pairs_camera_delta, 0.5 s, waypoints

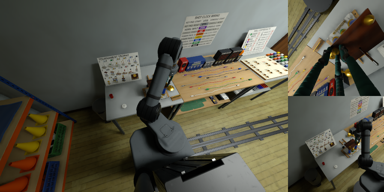R 199 -114 869, 0 55 84, -98 15 -10, 33. Base. Head -17 56. Camera 1613, 0 -56 -83

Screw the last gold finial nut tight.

position x=+1 y=+0 z=+1 rotation rx=-0.4 ry=-20.0 rz=-30.0 grip=-16 | base forward=+0 left=+0 turn_left=+0.0
